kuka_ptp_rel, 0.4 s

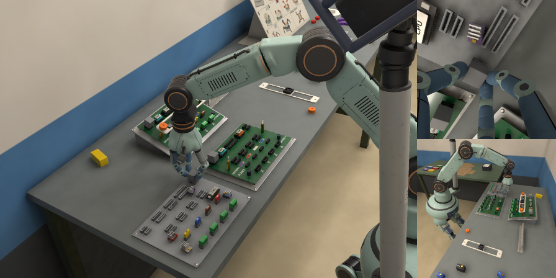R joints -38 29 78 -7 64 23, 444 344 37, 0 1 -100, 96 30 1, 17, tips 0 -34 147, 7 4 148, -7 3 148. Torso joints 154. Base. Camera -335 869 820, 64 -50 -59, -64 -76 -6

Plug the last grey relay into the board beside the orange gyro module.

PTP_REL {A1 -0.06, A2 -0.27, A3 -0.39, A4 0.03, A5 0.65, A6 -0.03}
GRIP(34.3)
SET_thumb({thumb_x 0.0, thumb_y 30.6, thumb_z -16.9})
SET_index({index_x -36.0, index_y -21.0, index_z -39.8})
SET_middle({middle_x 36.9, middle_y -21.1, middle_z -41.2})
